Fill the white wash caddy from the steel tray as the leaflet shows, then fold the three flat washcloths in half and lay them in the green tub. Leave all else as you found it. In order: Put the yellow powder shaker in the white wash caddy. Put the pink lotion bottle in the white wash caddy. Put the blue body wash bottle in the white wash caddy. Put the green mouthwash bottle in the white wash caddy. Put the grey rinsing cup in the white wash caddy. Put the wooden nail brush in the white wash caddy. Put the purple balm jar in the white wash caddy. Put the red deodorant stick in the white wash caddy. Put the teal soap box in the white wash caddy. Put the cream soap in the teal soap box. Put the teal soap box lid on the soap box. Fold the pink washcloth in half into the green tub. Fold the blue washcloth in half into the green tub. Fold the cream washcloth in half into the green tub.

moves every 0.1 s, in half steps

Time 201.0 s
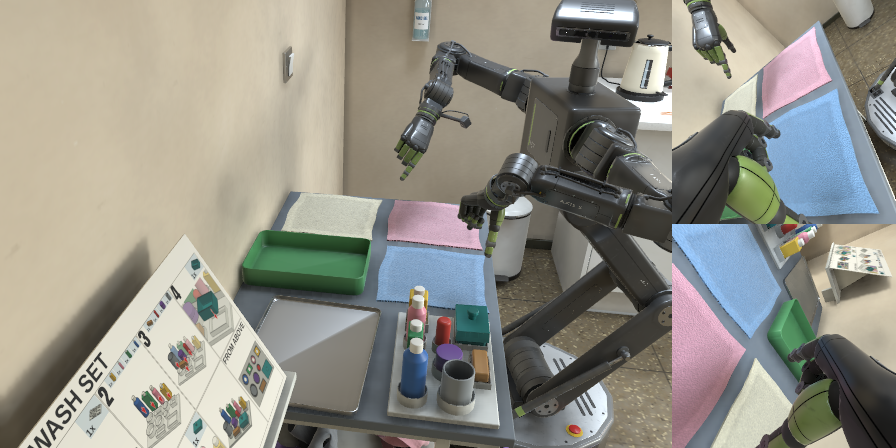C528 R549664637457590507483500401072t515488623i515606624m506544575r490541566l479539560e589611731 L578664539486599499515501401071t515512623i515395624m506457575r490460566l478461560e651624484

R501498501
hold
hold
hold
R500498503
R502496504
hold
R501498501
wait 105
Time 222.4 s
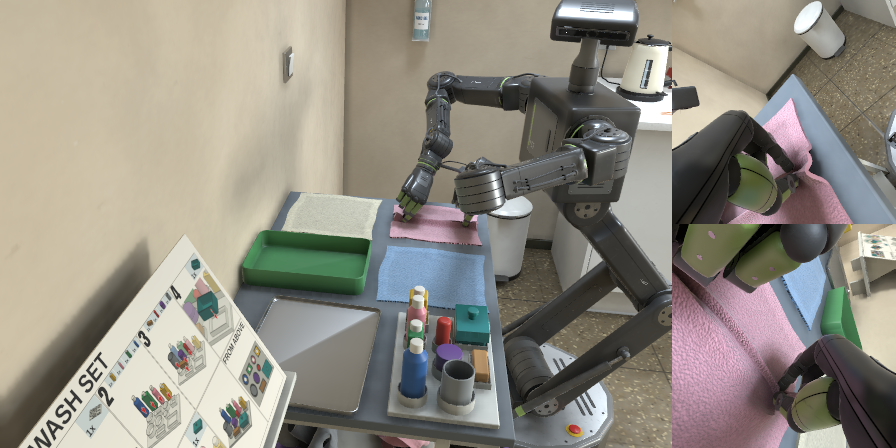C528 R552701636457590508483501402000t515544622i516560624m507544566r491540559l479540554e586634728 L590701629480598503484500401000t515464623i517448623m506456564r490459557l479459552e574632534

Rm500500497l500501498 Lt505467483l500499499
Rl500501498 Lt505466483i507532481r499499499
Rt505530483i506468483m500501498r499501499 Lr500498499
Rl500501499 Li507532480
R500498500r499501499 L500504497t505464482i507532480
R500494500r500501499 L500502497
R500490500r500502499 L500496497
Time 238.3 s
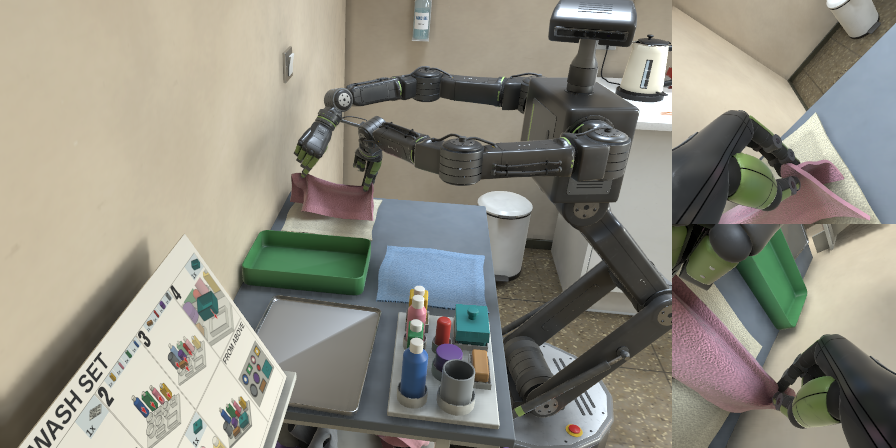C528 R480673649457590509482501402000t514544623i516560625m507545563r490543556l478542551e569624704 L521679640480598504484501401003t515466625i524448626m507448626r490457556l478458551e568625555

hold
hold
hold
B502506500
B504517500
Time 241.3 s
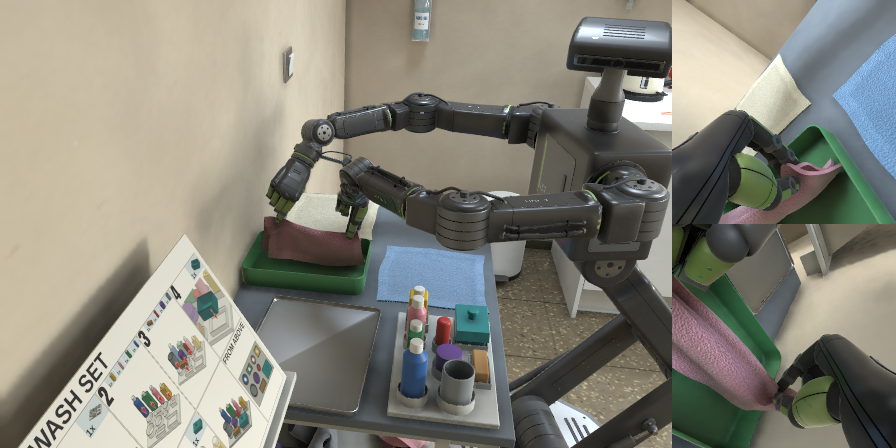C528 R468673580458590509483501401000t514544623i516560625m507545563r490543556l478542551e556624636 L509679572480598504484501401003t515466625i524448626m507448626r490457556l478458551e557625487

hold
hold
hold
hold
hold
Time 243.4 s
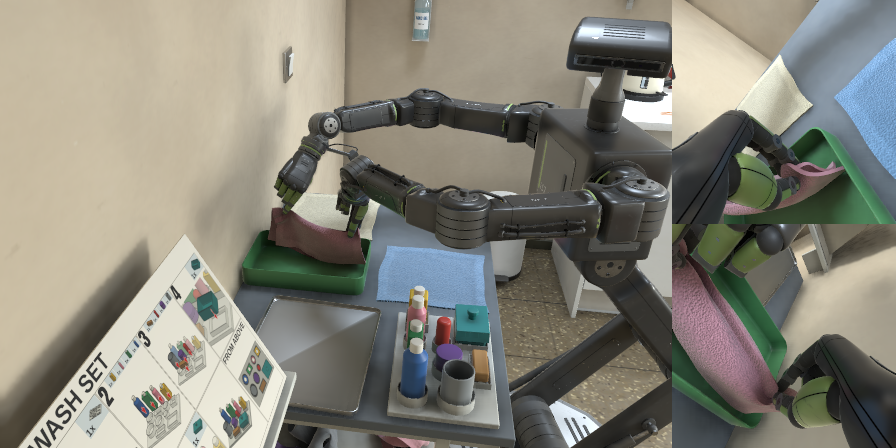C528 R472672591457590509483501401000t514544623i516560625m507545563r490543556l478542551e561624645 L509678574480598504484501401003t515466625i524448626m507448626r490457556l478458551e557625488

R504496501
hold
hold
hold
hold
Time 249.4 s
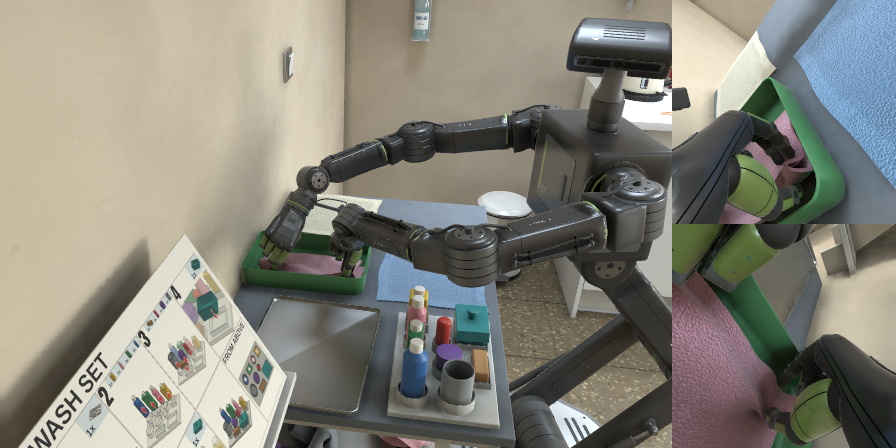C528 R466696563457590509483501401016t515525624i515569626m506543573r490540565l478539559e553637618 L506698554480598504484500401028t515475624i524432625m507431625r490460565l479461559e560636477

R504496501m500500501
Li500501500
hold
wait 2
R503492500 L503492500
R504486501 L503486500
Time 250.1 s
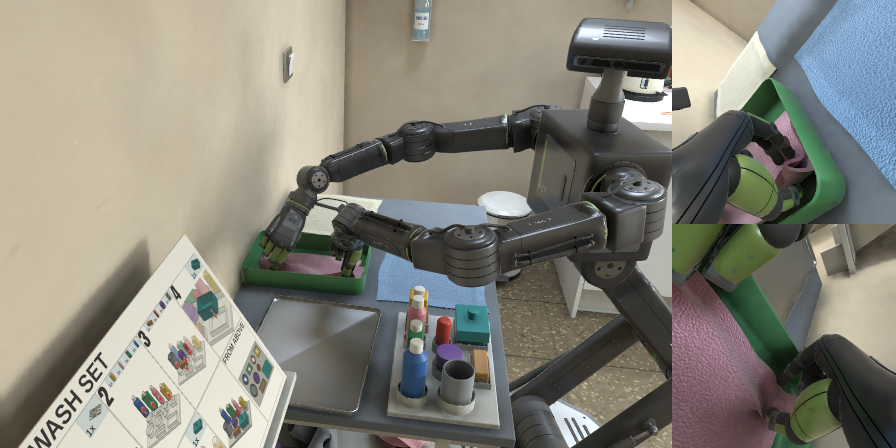C528 R466696563458590509483501401016t515525624i515569626m506543574r490540566l478539559e553637619 L506697554480598504484500401028t515475624i524432625m507432625r490460566l479461559e560636476

R507478501e497484503 L504478501
R507474501 L504474501
R506468503 L503470503
R509468505 L504468504
R507464510 L506466508
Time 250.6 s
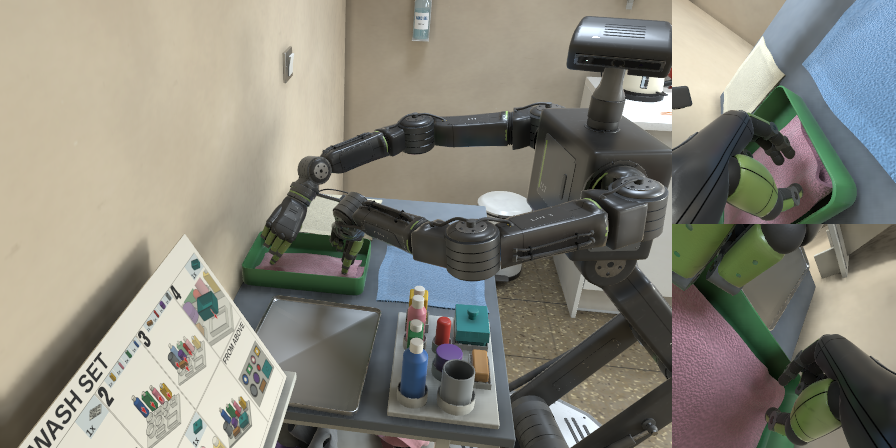C528 R467689564457590509483501401016t515525624i515569626m506543574r490540566l478539559e553632622 L506690555480598504484500401028t515475624i524432625m507432625r490460566l479461559e560632476

R509468511 L506468511
R508472512 L505472515
R508474512 L505476515
R506480511 L505480510
R505486507 L505484507
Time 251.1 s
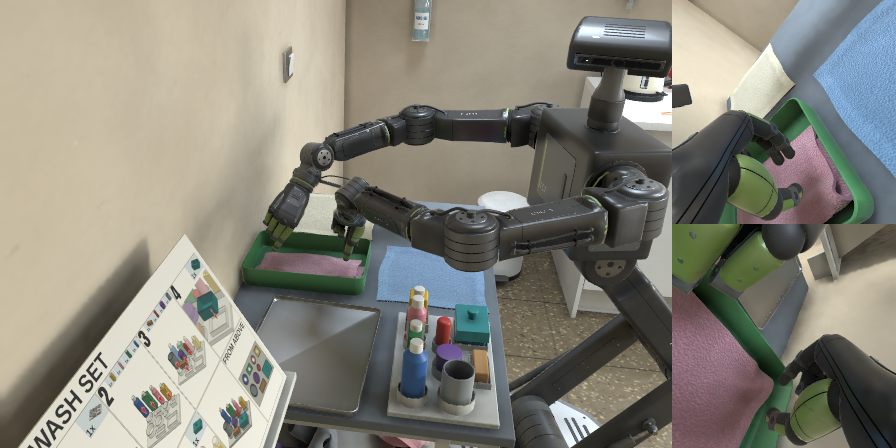C528 R468683567457590509483501401016t515525624i515569626m506543574r490540566l478539559e553629627 L507684559480598504484500401028t515475624i524432625m507432625r490460566l479461559e559629477

hold
R503494500
R503496500
hold
Rt500494501i500506500 L504498498t500506500i500493500m500494500
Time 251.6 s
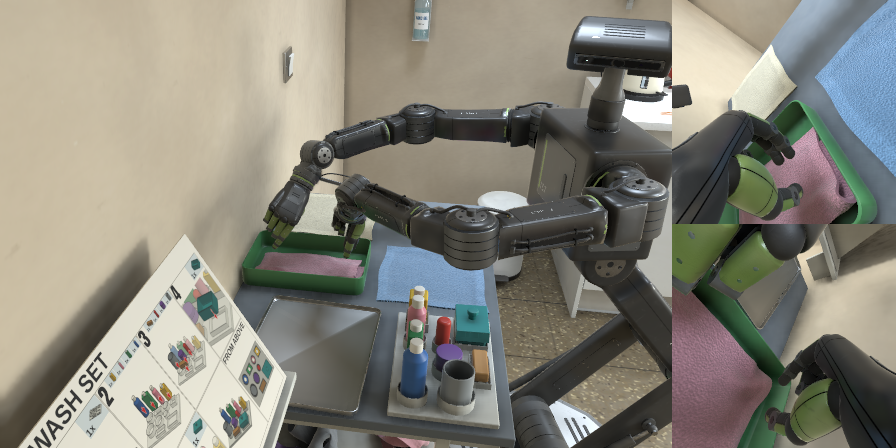C528 R468682568457590509483501401016t515525624i515569626m506543574r490540566l478539559e553628627 L507683559480598504484501401028t515475624i524432625m507432625r490460566l479461559e559628478

R511496500t500482501i500518500 L511496500t500518500i500481500m500482500
R521494501t500471500i500528499 L523494499t500529500i500471500m500472500
R534492502t500470498i500529498e508484529 L534492499t500530499i500474500m500470500e504488484
R545490501t500480498i500518498 L545492498e506484476
R555488502 L558490499e509480470
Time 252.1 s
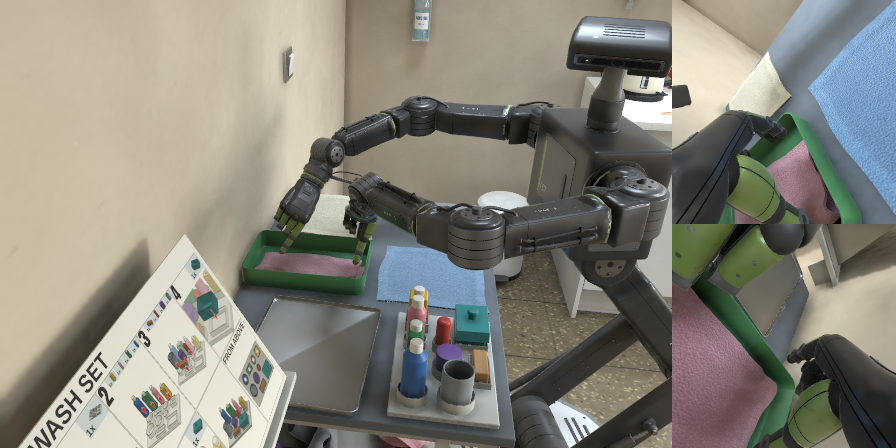C528 R476681568457590509483502402070t515489623i515604624m506543574r490540566l478539559e555625634 L515682559479598504484501401096t515510624i524398625m507396625r490460566l479461559e560625473

R564488502 L566488499i500496499
R568484503e519472542 L569486499
R568486503 L569488499
R568488503 L569490499
R568490500 L569488502
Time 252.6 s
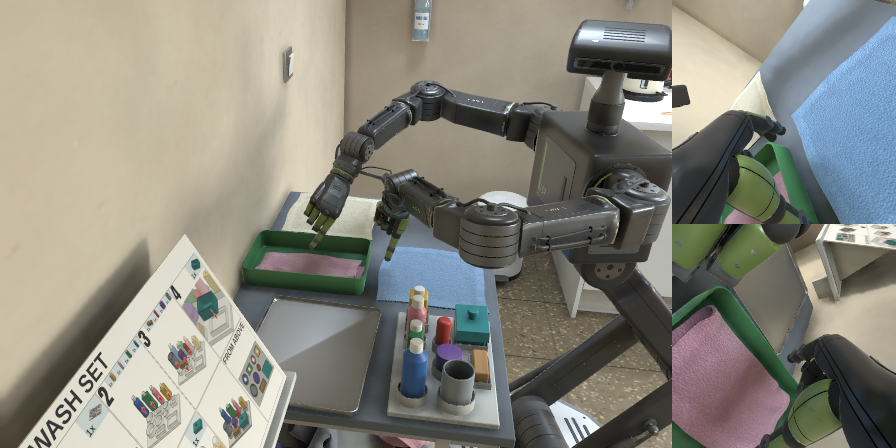C528 R493678569457590509483501402071t515488623i515604624m506543574r490540566l478539559e561619646 L533679559479598504485501401096t515511623i524395624m507395625r490460566l479461559e563620466

R568494500 L568494500e508474486
R568498500 L568500500e507480487
R568504500 L569504499e507486487
R569510499499500499500 L569508499e505488491
R569510499 L566508499e504492493
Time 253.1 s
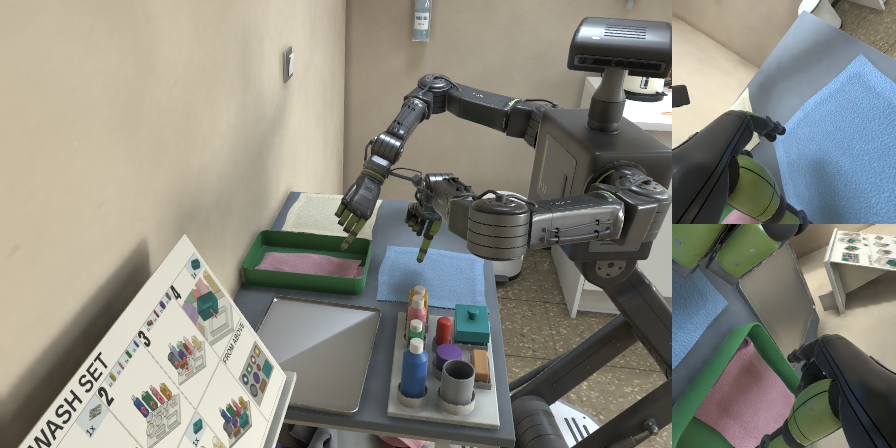C528 R511679569457590508483501402071t515488623i515604624m506543574r490540566l478539559e567616654 L551680559479598504485501401096t515511623i524395624m507395625r490460566l479461559e565615462

R569508499 L566506499e503496497
R571508500500500500500 L569508499499500499500
R569510499 L566510499
R566514499 L565512500
R562520498 L562518498
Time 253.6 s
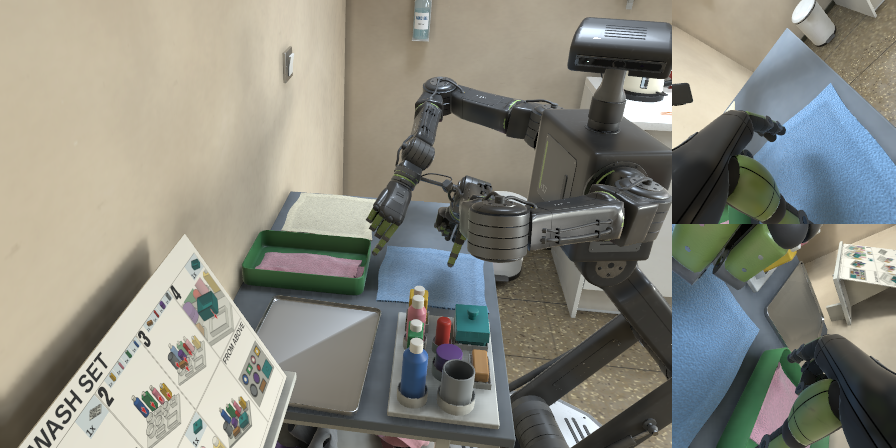C528 R529682569457590508482500402071t515488623i515604624m506543574r490540566l478539559e572620660 L569683559480598503485500401096t515511623i524395624m507395625r490460566l479461559e565616462

R554532498500500500500 L554528498
R549540497 L547536497
R541542497 L538536497
R530536497 L530532497
R521528498 L521524498
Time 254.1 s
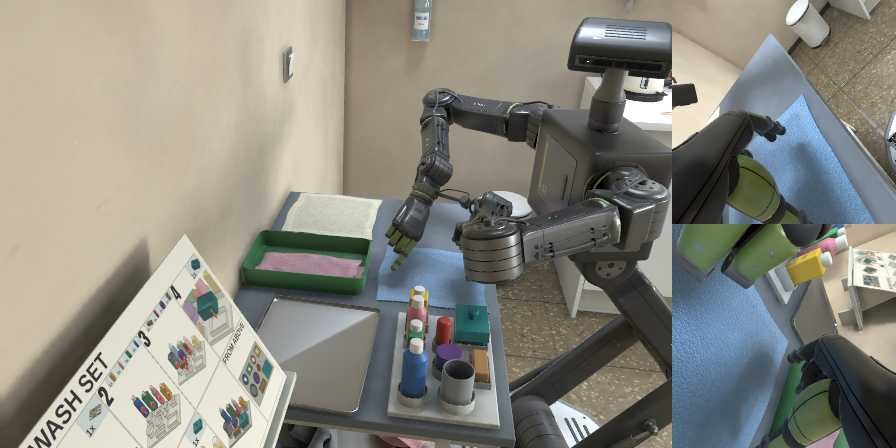C528 R539691569457590508482500402071t515488623i515604624m506543574r490540566l478539559e573629662 L578692559480598503485500401096t515511623i524395624m507395625r490460566l479461559e564626463

R517520499 L517516499
R510510498 L510508498
R504502498 L504502498
hold
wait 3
R500498497
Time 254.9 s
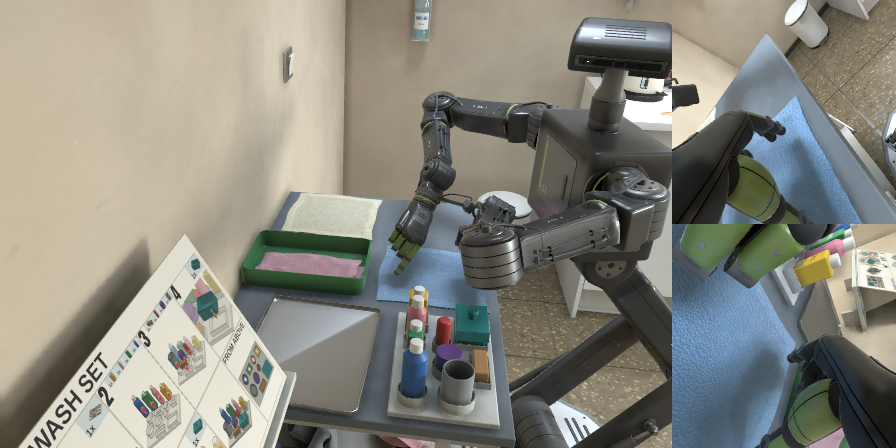C528 R541694569457590508482500402071t515488623i515604624m506543574r490540566l478539559e574631662 L580694559480598503484500401096t515511623i524395624m507395625r490460566l479461559e564629463

hold
hold
L501500499
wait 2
R501500499 L501500499
R500504500 L501504499
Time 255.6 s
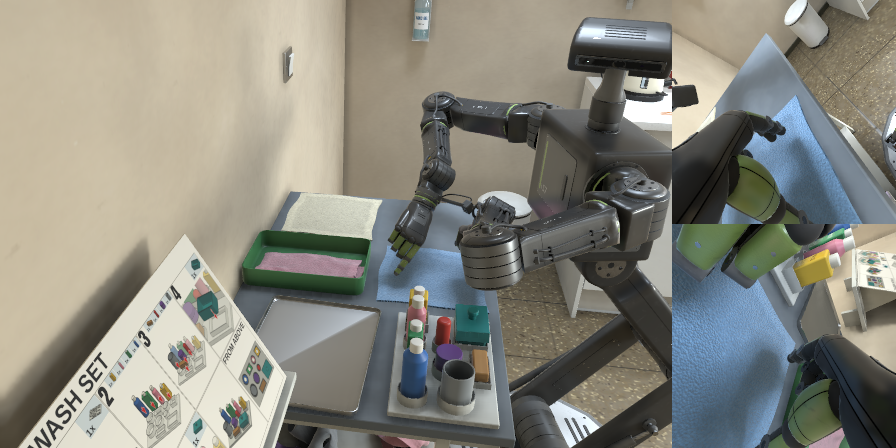C528 R541694568457590508482500402071t515488623i515604624m506543574r490540566l478539559e573631661 L580694559480598503484500401096t515511623i524395624m507395625r490460566l479461559e564629463

R500506500 L501506499501500499500
R501508499 L501510501
R501510499 L501512501
R501512499 L503514500
R501514499501500501500 L501516499
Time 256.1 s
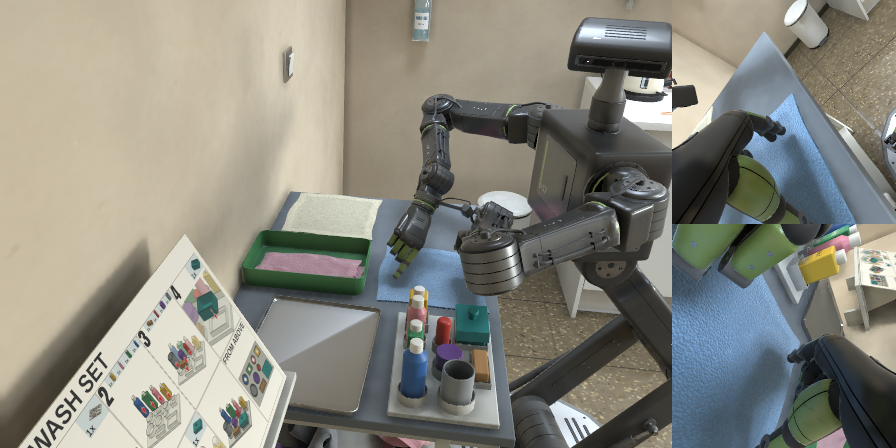C528 R541697568457590508482500402071t515488623i515604624m506543574r490540566l478539559e573633661 L580698559481598503484500401096t515511623i524395624m507395625r490460566l479461559e564632463

R503516500 L501516499
R503514500 L501512499
R500510500 L503510500
R501508499 L501508501
R503506500 L501504499
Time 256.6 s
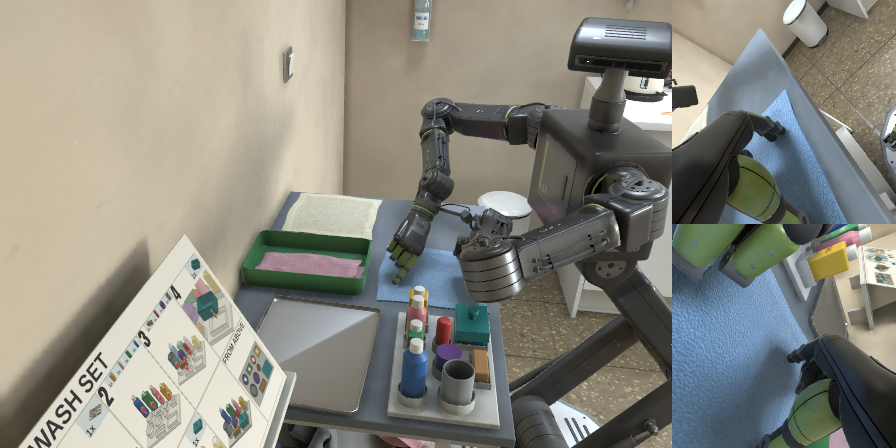C528 R541701568456590508482501402071t515488623i515604624m506543574r490540566l478539559e573635661 L580701559481598503484500401096t515512623i524395624m507395625r490460566l479461559e565635463

L501502499
hold
hold
Rt501504501i501495501 Lt500492501i500507501m500505500
Li500508501
Rt501508501i501494501 L501502499500500500500t500492501i500508501m500505500
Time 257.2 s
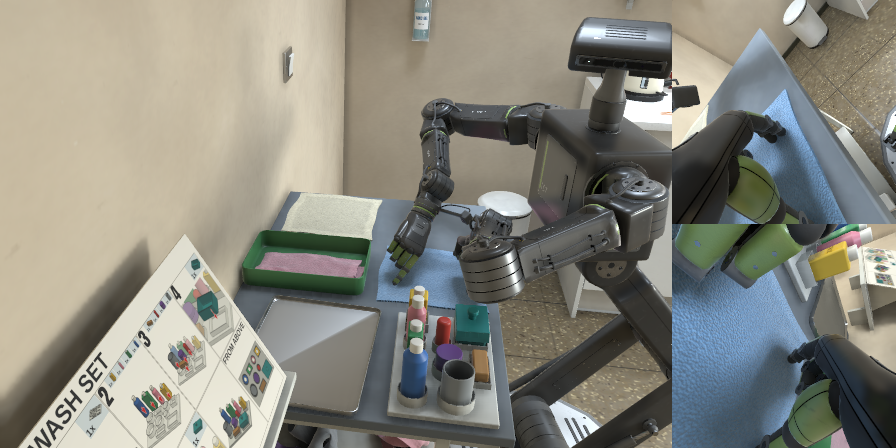C528 R541701568456590508482500402069t514489623i514603624m506543574r490540566l478539559e574636661 L580702559481598504484501401095t514508624i524398625m507398625r490460566l479461559e565636463

Rt501508501i501491501 Lt501492501i500508501m500505500
Rt501508501i501491501 Lt501493501i500507501m500505500
Rt501507501i501491501 L501500499500500500500t501493501i500508501m500505500
Rt501507501i500491501 Lm500505500
Ri500491501 L501502499t501494500i500507500m500505500
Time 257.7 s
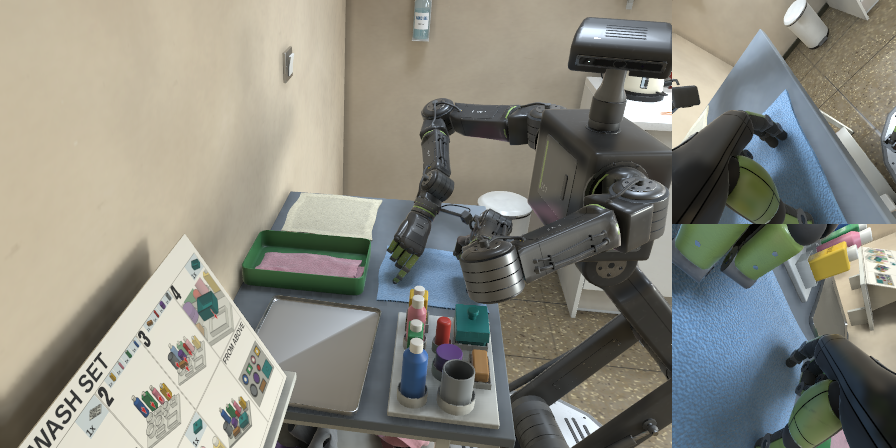C528 R541701568456590508482500402058t514496624i515596624m506543574r490540566l478539559e573636661 L580701559481598504484501401083t514503624i523404625m507405625r490460566l479461559e565636463

Rt501506500i500491501 Lt501494500i500506500m500505500
Rt501506500 Lt501494500i500507500m500505500
Rt501506500i501493500 Lt501492501i500508501m500505500
Rt501507500 Li500508501m500505500
Rt501507500i501493500 Lt501493501i500508501m500505500
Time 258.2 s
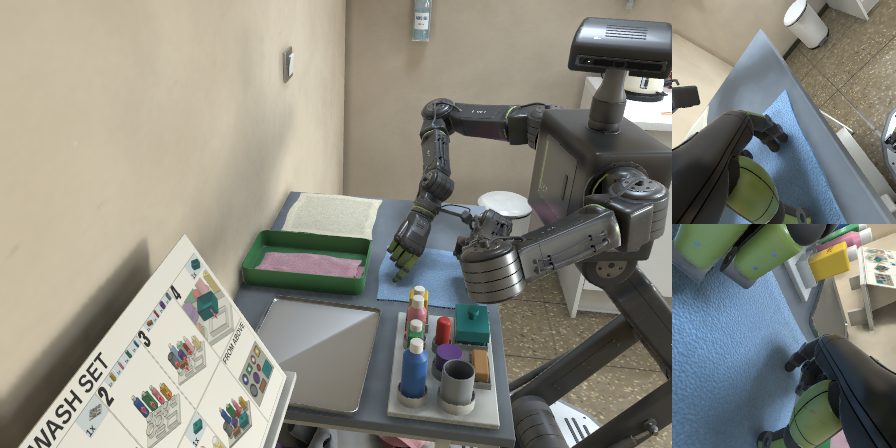C528 R541701568456590508482500402049t514502624i514590625m506543574r490540566l478539559e573636661 L580701559481598504484501401073t514499624i523408625m507413625r490460566l479461559e565636463

Rt501507501i501493501 Li501502500m500505500
Rt502507501i501492501 Lm500505500
Lm500505500
R501502501501500499500i501499500 Lt501500500m500505500
Rt501503500 Lm500505500
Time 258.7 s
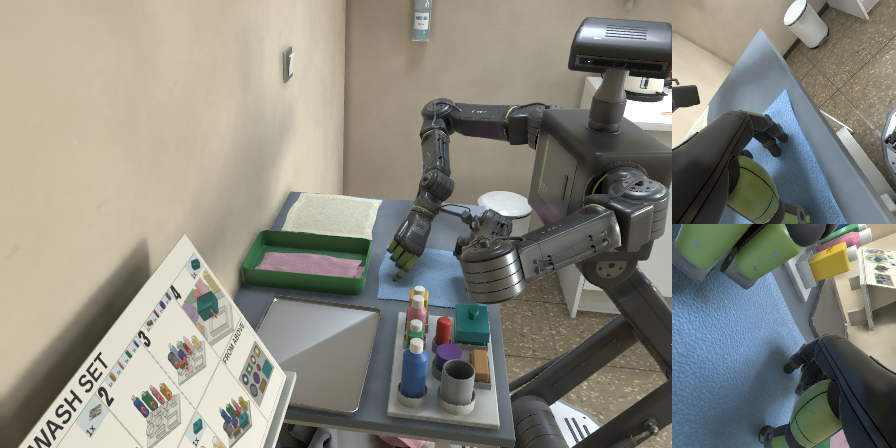C528 R541701568456590508482500402043t514507625i514587625m506543574r490540566l478539559e573635661 L580701559481598504484501401069t515497624i524408625m506420625r490460566l479461559e565636463

Rt501503500 Lm500505500
Rt501503500 Lm500505500
Rt501499500i501498500 Lm500505500
R501502499t501506500i501491501m500500499r500500499 Lm500505500
Rt502513499i502485500m500500497r500500497l501501498 Lt500499500m500505500
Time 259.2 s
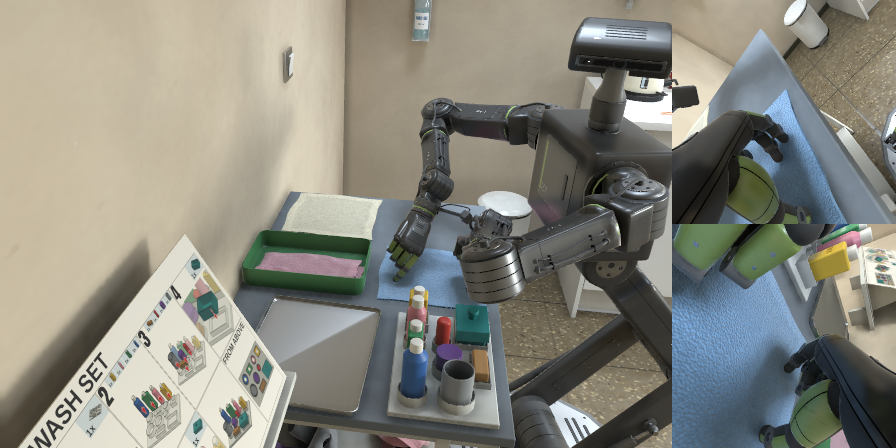C528 R541701568457590508483501402043t514507624i514587625m506543574r490540566l478539559e573635660 L580701559481598504484501401065t515498624i524408625m506428625r490460566l479461559e565636463

Rt502518499i502480499 Lm500505500
Rt502517498i502481498m500500497r500500497l501501497 Lm500505500
Rt502516498i502482498m500500497r500500497 L501502499m500505500
Rt501514497i501484497m500500497r500500497l500500498 Lm500505500
Rt501512498i501486497m500500497r500500497l500500498 Lm500505500
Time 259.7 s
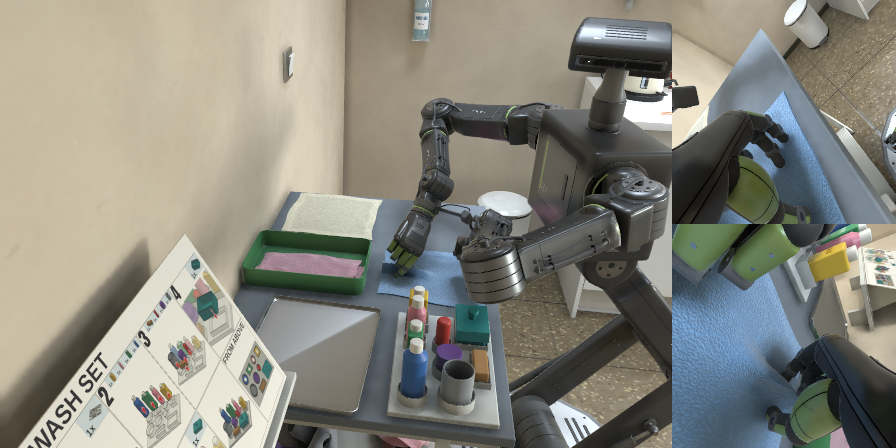C528 R541701568457590508483500402012t515529622i516567624m506543569r490540561l479540555e573635660 L580701559481598504484501401061t515498624i524408625m506436625r490460566l479461559e565636463

Rt501510498i501487497m500500497r500500497l500500498 Lm500505500
Rt501508499i501490498m500500497l500501498 Lm500506500
Rt501508498i501491498m500500497r500501498l500501498 Lm500506500
Rt501508498i501492498m500501498r500501498l500501498 Lm500506499
Rt500508498i501492498 Lm500506499
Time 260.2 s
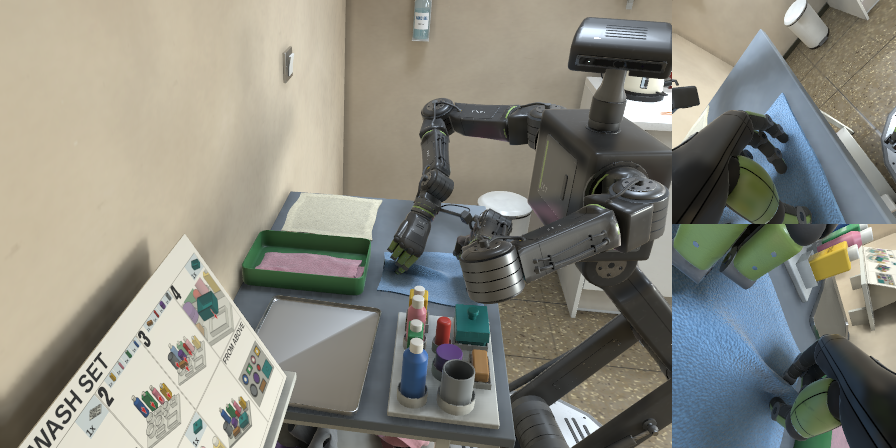C528 R541701568457590508483501402000t516537622i516556622m506543564r490541558l478541552e573635660 L580701559481598504484501401057t515498624i524408625m506444626r490460566l479461559e565636463

Rm500501499r499501499l500501499 Lm500506500
Rt500509498i501492498m500501499 Lm500505500
Rt501510497i502491497r500501499 Lm500505500
Rr500502499 Lt500495501i500504501m500502499
Rt501510497i502490497 Lt501487501i500508501m499503498r500500498l500500499
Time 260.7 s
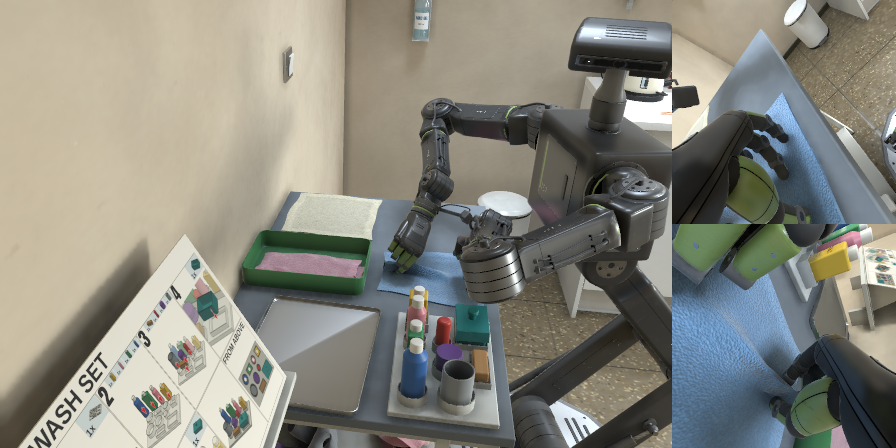C528 R541701568457590508482501402000t516537622i517556623m506545563r490542556l478542551e573635660 L580701559481598504484501401053t515498624i524408625m507451625r490460566l479461559e565636463

Ri501490497 Lt501480499i500511500m499506496r500500497l500500497
Lt501480499i500512500r500500497l501500497
Rt501512496i502489496 Lt502483498i500513500m499507498r500500497
Lt501486498i499514500m499505499r500500497l501499498
Ri502489496 Lt501489498i499514499r500500497l500499498
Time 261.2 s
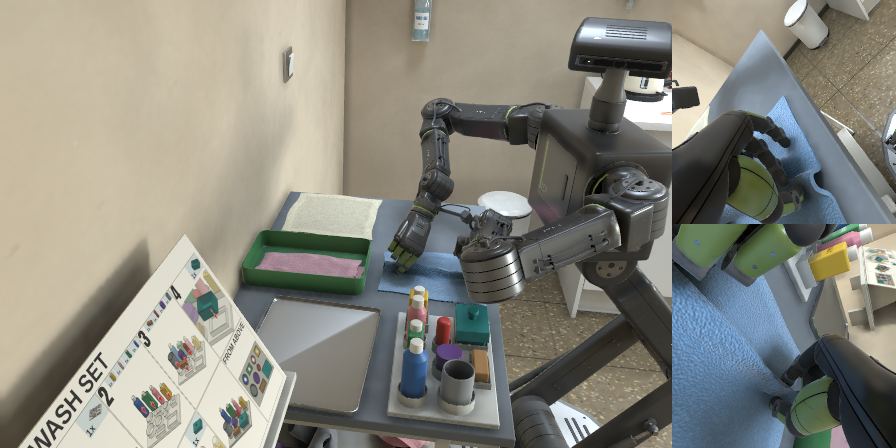C528 R541701568457590508483501402000t516537623i517555623m506545563r490543556l478542551e573635660 L580701559481598505484501401026t515478624i524416625m505459622r490460562l479460556e565636463

Lt501491498i500513499r500500497l500500498
Lt501493499i500512499r500500497l500500498
Lt501493499i500510499l500499498
Lt501493499m501502499r500499498l500499498
Lt501493498i500509499
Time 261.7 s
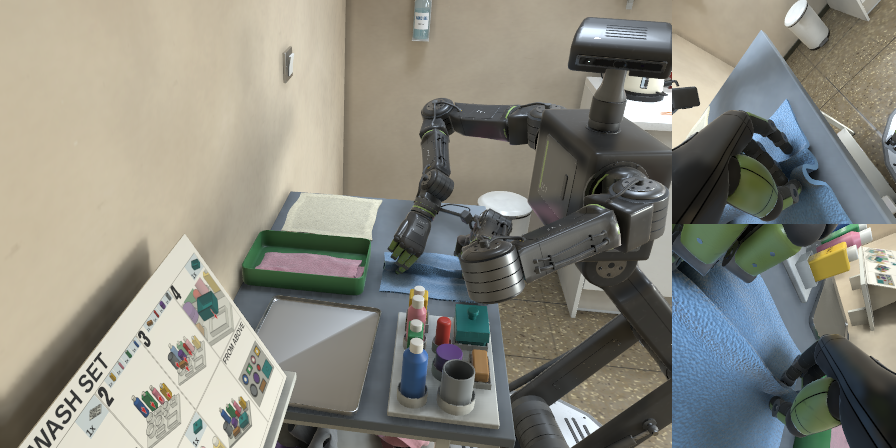C528 R541701568457590508483501402000t516537623i517555623m506545563r490543556l478542551e573635660 L580701559481598505484502401013t515471623i523426625m504459622r490460558l478459552e565636463

Lt501492498l500499499
Li500508499r499499499l500499499
Lt500491498i499507499
Li499507499r500499499
Lr500498499
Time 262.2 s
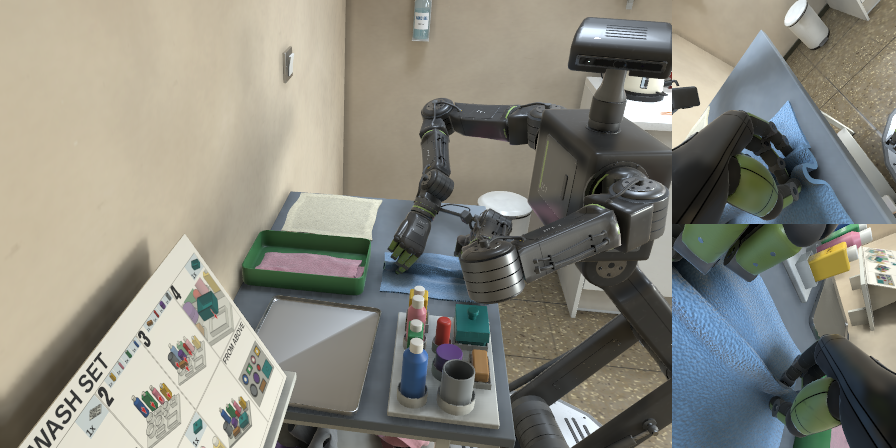C528 R541701568457590508483501402000t516537623i517555623m506545563r490543556l478542551e573635660 L580701559481598505484502401010t516470623i523431625m506457623r490458556l478458551e565636463

Lt500491498i500506499
Li500506499
hold
Lt500490497
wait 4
Li500505499
hold
hold
R501500501 L503502497
L503500497
R501498501
R503496500 L503498497
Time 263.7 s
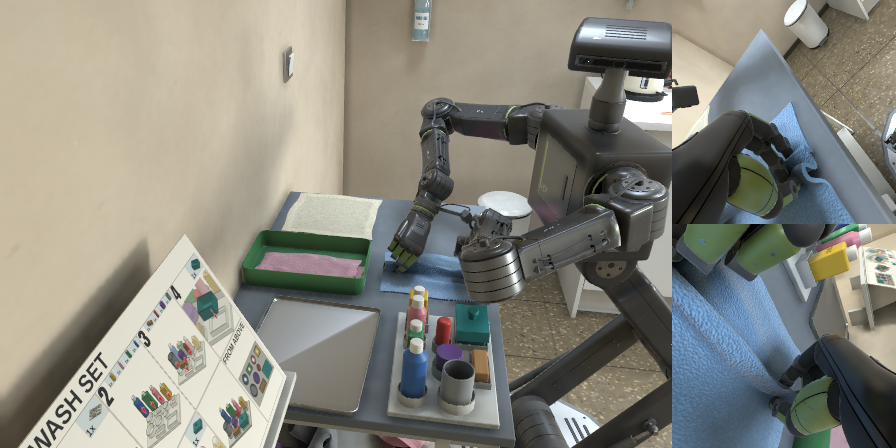C528 R541701568457590508482501402000t516538623i517555623m506545563r490543556l478542551e573635660 L580701559481598504484501401007t516468623i523435624m506457624r490457556l478458551e565635463

R503494500 L503496497i499503499
R501494499 L503494497
R501494499 L501494499
R501492499 L501492499
R501490499 L503490500
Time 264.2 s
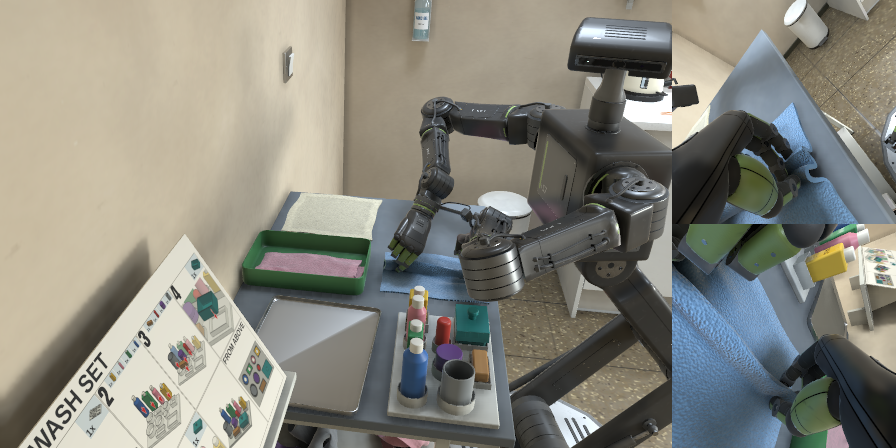C528 R541699568457590508482501402000t516538623i517555623m506545563r490543556l478542551e573635661 L580700559481598504484501401001t517464622i523437624m506459623r490457556l478458551e565634463

R500488500 L503490500
R500486500 L503488500
R501482499 L501484499
R501478499 L501480499
R503478500e499480501 L501478499e496472502
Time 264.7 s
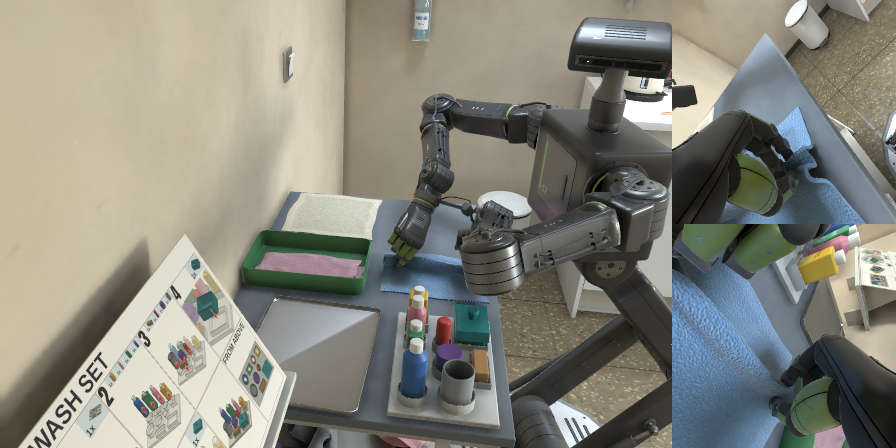C528 R541695568457590509482501402000t516538623i517555623m506545563r490543556l478542551e573632661 L580696559481598504484501401000t517462621i523437624m506460622r490457556l478458551e564632463

R503478500 L501478499e497474503
R503480497 L503480500i500502500
R501484499 L503484500
R501488499 L501488499
Lt499497499
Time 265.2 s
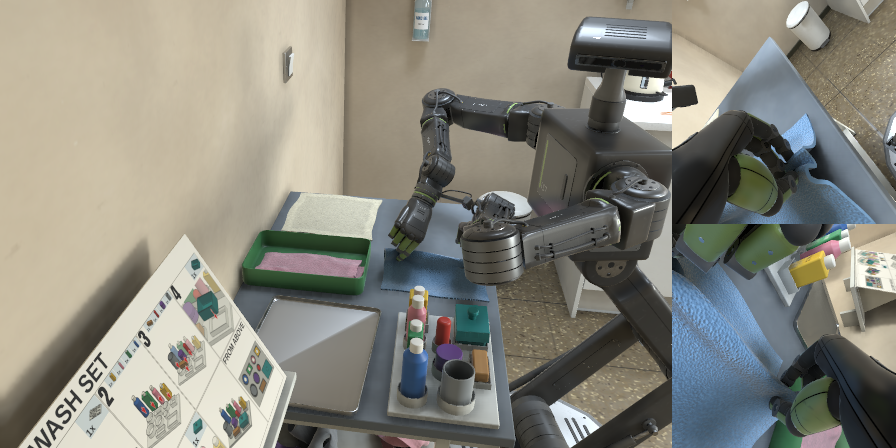C528 R541692568457590508483501402000t516538623i517555623m506545563r490543556l478542551e573629661 L580692559481598504484501401000t517462621i523438624m505460622r490457556l478458551e564627463

hold
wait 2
R501492499 L504494498
R501486499 L504488498
R503482500 L503482500
R503478500 L503480500
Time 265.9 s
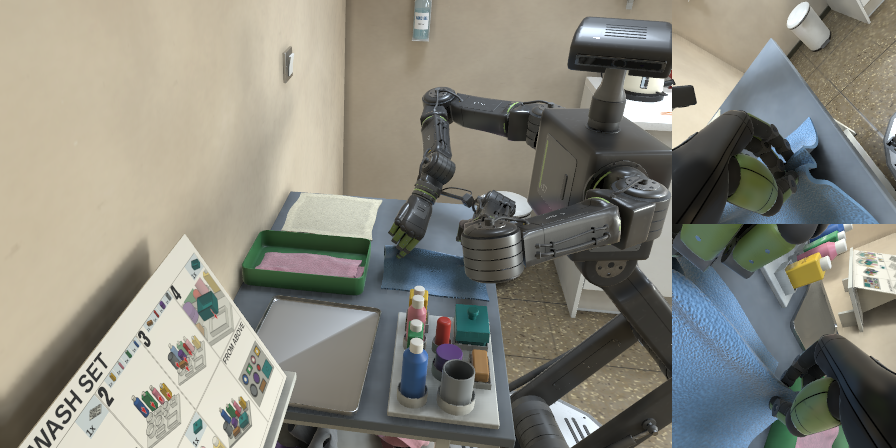C528 R541689568457590508483501402000t516538623i517555623m506545563r490543556l478542551e573627661 L580690559481598504484501401000t517462621i523438624m505460622r490457556l478458551e564625463

R501472501 L503474500
R500468500 L503470500
R501468501 L501468501
R500466503 L502468504
R499466504 L502470504
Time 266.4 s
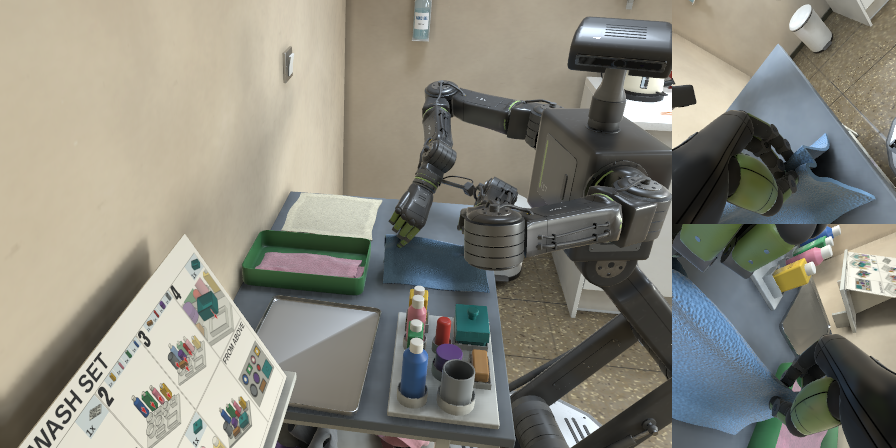C528 R541682569457590509483501402000t516538623i517555623m506545563r490543556l478542551e574623663 L580682560481598504484501401000t517462621i523438624m505460622r490457556l478458551e564619463

R499468504 L500472506
R500472506 L500472506500502500500
R500476506 L500476506
R499480504 L502482504
R500486503 L501488501
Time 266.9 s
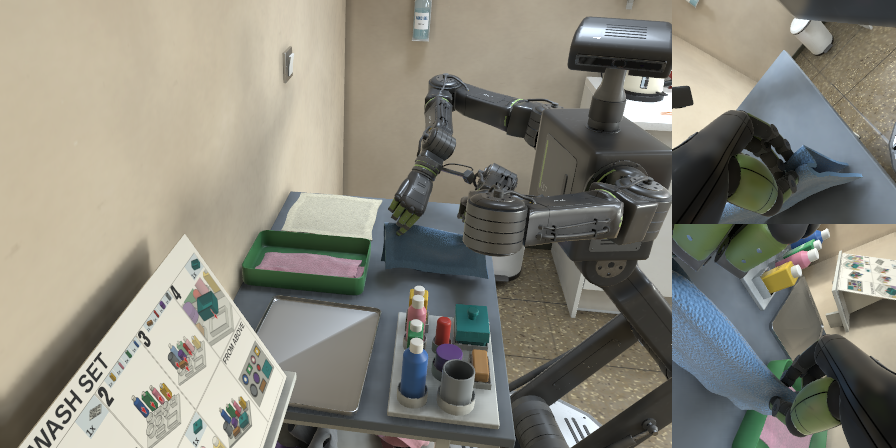C528 R540675571457590509483501402000t516538623i517555623m506545563r490543556l478542551e576619664 L580676561481598504483501401000t517462621i523438624m505460622r490457556l478458551e564614465

L500492500
R501496499 L501496499
hold
hold
hold
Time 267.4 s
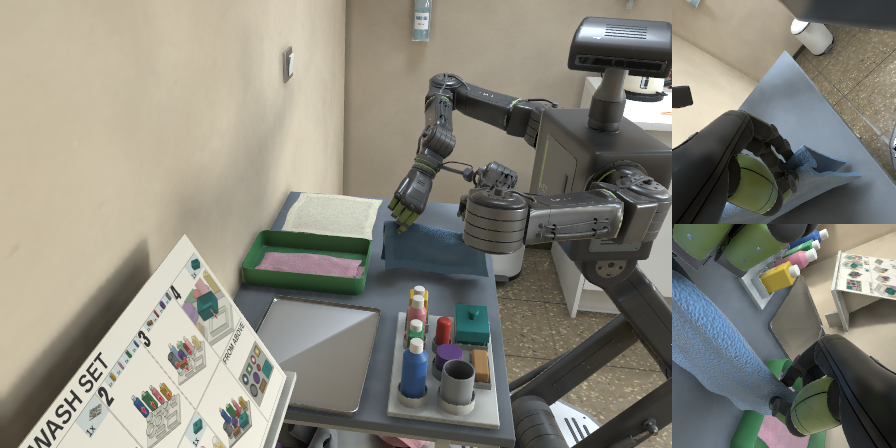C528 R540675571457590509483501402000t516538623i517555623m506545563r490543556l478542551e576618664 L580675562481598504484501401000t517462621i523438624m505460622r490457556l478458551e564613465

hold
hold
hold
hold
hold
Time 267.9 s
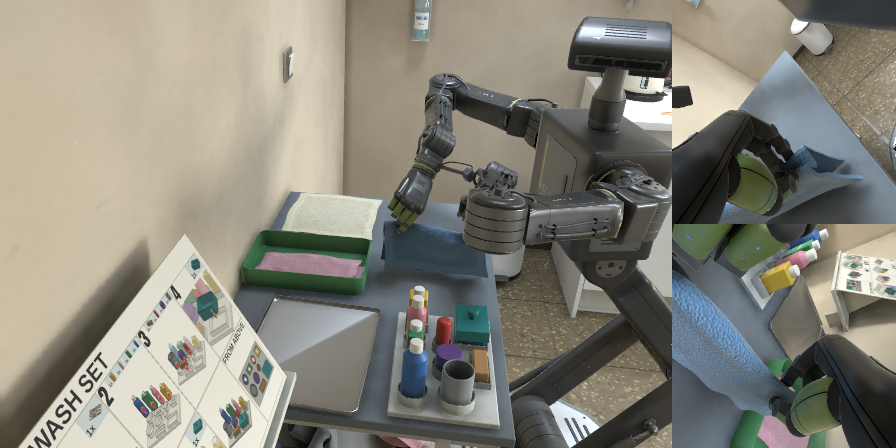C528 R540675571457590509483501402000t516538623i517555623m506545563r490543556l478542551e576618664 L580675562481598504484501401000t517462621i523438624m505460622r490457556l478458551e564613465

hold
hold
hold
hold
hold
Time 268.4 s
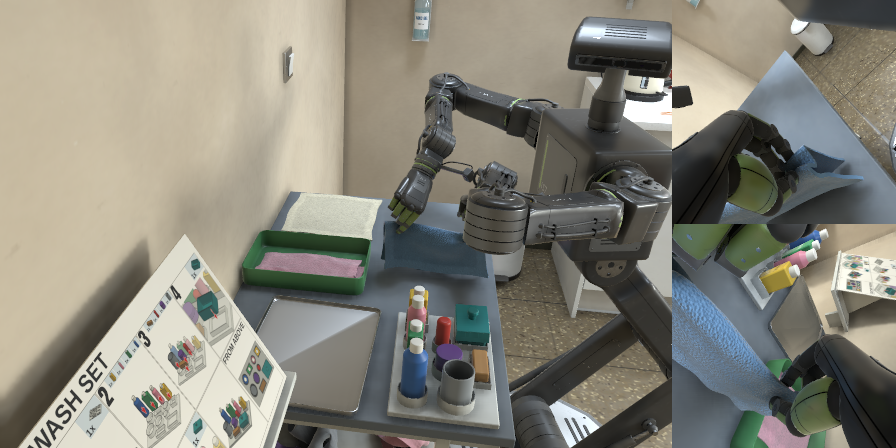C528 R540675571457590509483501402000t516538623i517555623m506545563r490543556l478542551e576618664 L580675562481598504484501401000t517462621i523438624m505460622r490457556l478458551e564613465

hold
hold
hold
hold
hold
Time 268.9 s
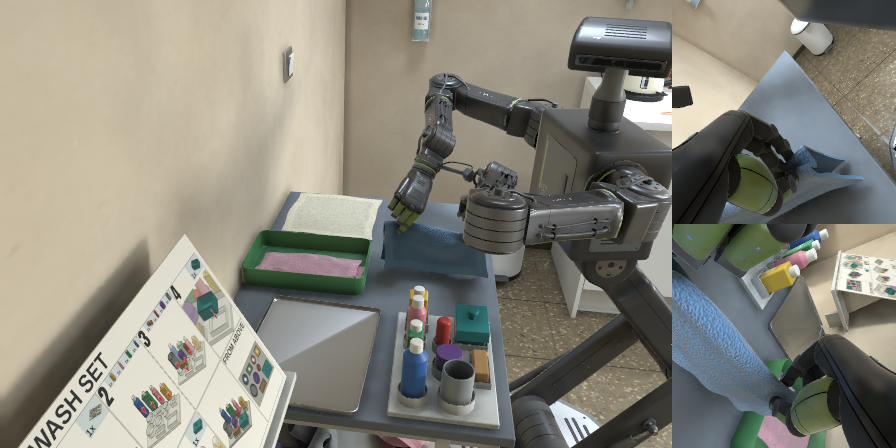C528 R540675571457590509483501402000t516538623i517555623m506545563r490543556l478542551e576618664 L580675562481598504484501401000t517462621i523438624m505460622r490457556l478458551e564613465

hold
hold
hold
hold
R500498506 L502498507
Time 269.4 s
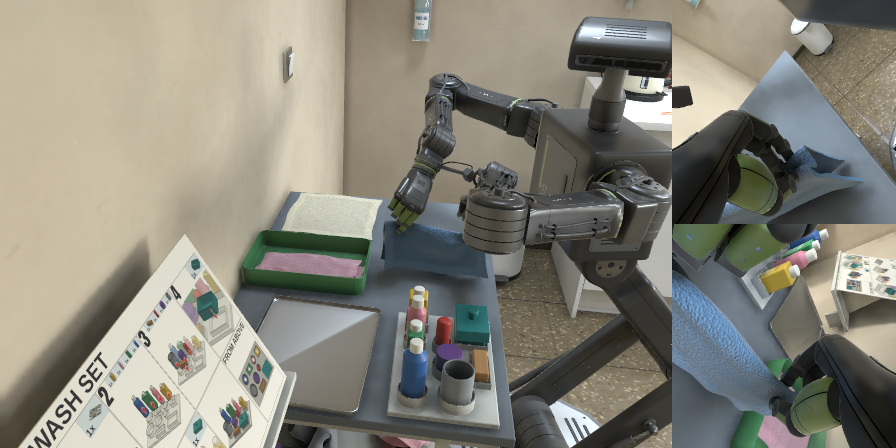C528 R540675571457590509483501402000t516538623i517555623m506545563r490543556l478542551e576618664 L580675562481598504484501401000t517462621i523438624m505460622r490457556l478458551e564613465

R499498513 L501498514
R499496521 L498496523
R498496528 L497496530
R496496537e534494528 L497496538
R493496543e539494531 L496496543
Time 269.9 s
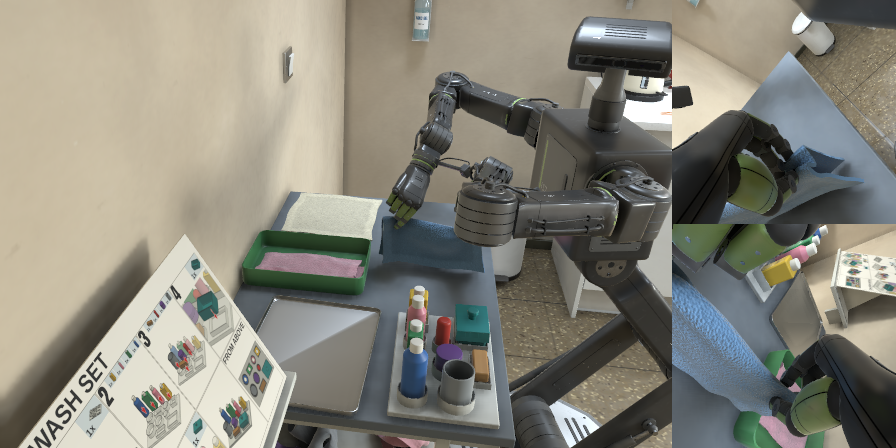C528 R539674578457590509483501402000t516538623i517555623m506545563r490543556l478542551e582618669 L579675569481598504484501401000t517462621i523438624m505460622r490457556l478458551e561613472

R490496546499500501500e542498531 L490496546e488494549
R486498547 L486498544
R476496543500500500500 L479496543
R472498539 L472498539
R465496535 L465498535
